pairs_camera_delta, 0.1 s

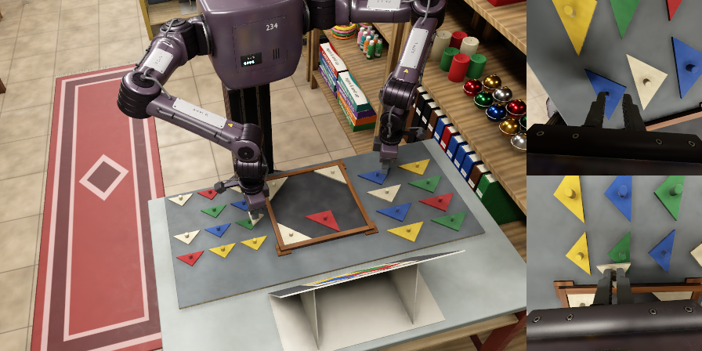R -26 111 1358, 4 67 74, -30 -70 65, 6. L 380 -28 1457, 5 67 74, -19 73 -65, 24. Base. Camera 1153, -5 -67 -74

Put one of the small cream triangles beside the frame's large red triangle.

R: position x=+63 y=+5 z=-9 rotation rx=-1.5 ry=-17.3 rz=-20.0 grip=+1 | L: position x=+44 y=+5 z=-5 rotation rx=+1.1 ry=+13.3 rz=+14.9 | base forward=+0 left=+0 turn_left=+0.0
